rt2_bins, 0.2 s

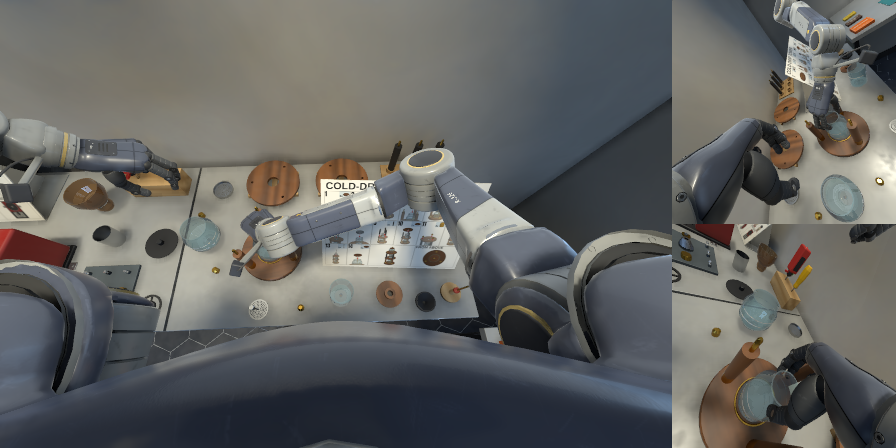R 343 196 121, 3 2 -100, 71 71 3, 46, tips 16 13 124, 24 73 125, 6 74 126, -10 43 56, -22 42 51. L 402 373 313, 2 -5 -100, -33 94 -5, 44, tips 15 -17 124, 24 -76 125, 6 -76 125, -10 -41 66, -21 -39 60. Base. Head -3 66. Camera 93 0 767, 41 -2 -91, -5 -100 0

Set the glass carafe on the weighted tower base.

0 128 128 124 128 128 128 173 128 128 128 128 128 128 128 128 128 128 128 128 128 128 128 128 128 128 128 128 128 138 128 128 128 128 128 128 128 128 128 128 128 128 128 128 128 128 128 128 128 128
